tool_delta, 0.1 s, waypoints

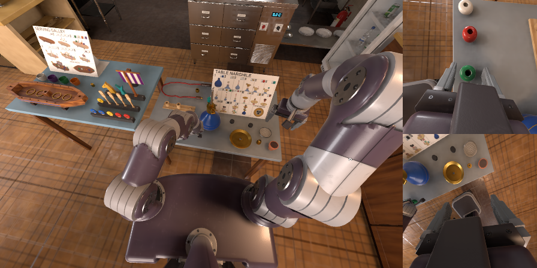R 333 536 357, 5 99 13, 92 0 -40, 94. L -155 883 493, -60 77 22, 36 1 93, 61. Base. Camera 933, 0 87 49, 100 0 0

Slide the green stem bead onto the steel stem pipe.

R500500500499500500500 L486500517499500500500 B500500500
